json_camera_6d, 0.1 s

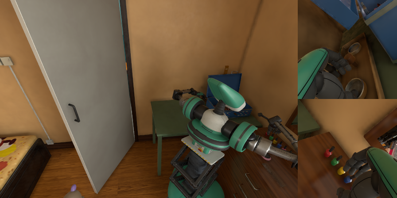R 985 269 1223, 8 82 57, 87 -34 36, 35, tips 15 21 124, 21 71 125, 4 72 125, -13 72 121, -28 74 110. L 661 8 1888, 35 73 58, -90 44 -1, 41, tips 15 -20 125, 21 -76 125, 4 -76 125, -12 -76 122, -28 -78 109. Base. Camera 1080, -3 -84 -54
{"right": {"position": [0.985, 0.269, 1.223], "rotation": [-0.487, -0.462, 0.741, 0.869, -0.337, 0.362], "gripper": 0.035, "thumb": [0.015, 0.021, 0.124], "index": [0.021, 0.071, 0.125], "middle": [0.004, 0.072, 0.125], "ring": [-0.013, 0.072, 0.121], "little": [-0.028, 0.074, 0.110]}, "left": {"position": [0.661, 0.008, 1.888], "rotation": [0.269, 0.519, -0.811, -0.897, 0.442, -0.015], "gripper": 0.041, "thumb": [0.015, -0.020, 0.125], "index": [0.021, -0.076, 0.125], "middle": [0.004, -0.076, 0.125], "ring": [-0.012, -0.076, 0.122], "little": [-0.028, -0.078, 0.109]}, "base": [0.000, 0.000, 0.000]}

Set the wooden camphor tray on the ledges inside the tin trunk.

{"right": {"position": [0.985, 0.269, 1.223], "rotation": [-0.487, -0.462, 0.741, 0.869, -0.337, 0.361], "gripper": 0.036, "thumb": [0.015, 0.021, 0.124], "index": [0.021, 0.071, 0.125], "middle": [0.004, 0.071, 0.125], "ring": [-0.013, 0.072, 0.121], "little": [-0.028, 0.074, 0.109]}, "left": {"position": [0.646, 0.009, 1.887], "rotation": [0.267, 0.517, -0.813, -0.897, 0.441, -0.014], "gripper": 0.044, "thumb": [0.015, -0.017, 0.125], "index": [0.021, -0.076, 0.125], "middle": [0.004, -0.075, 0.125], "ring": [-0.012, -0.076, 0.122], "little": [-0.028, -0.078, 0.109]}, "base": [0.000, 0.000, 0.000]}
